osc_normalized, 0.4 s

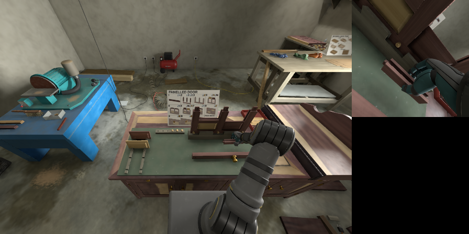R 501 -240 91, 3 0 -100, 100 2 3, 19, tips 11 24 105, 19 56 105, 3 56 103. Base. Head 0 45. Camera 21 158 805, 71 0 -71, 0 -100 0

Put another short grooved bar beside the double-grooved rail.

[0.088, -0.004, 0.687, -0.005, -0.166, -0.002, 0.89, 0.000, 0.000, 0.000, 0.000, 0.000, 0.000, 0.000, 0.000, 0.000, 0.000, 0.000, 0.000, 0.000, 0.000]
